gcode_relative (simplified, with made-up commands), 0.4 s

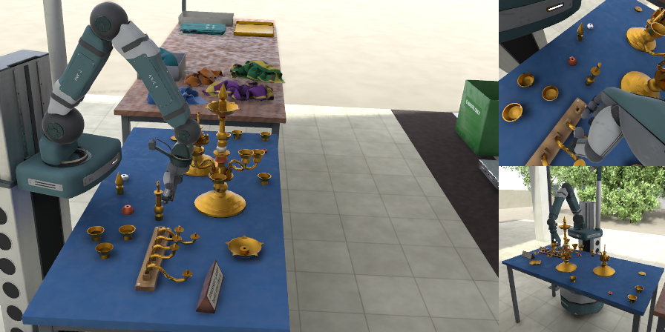R 364 15 132, -4 -61 -79, -30 76 -58, 10, tips 17 29 107, 18 65 108, 7 44 74. Base. Camera 986 -1277 931, -25 87 -42, 96 29 4

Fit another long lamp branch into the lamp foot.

G91 G1 X10.1 Y-14.5 Z-37.5 A0.6 B-0.1 C-0.1 S10.1
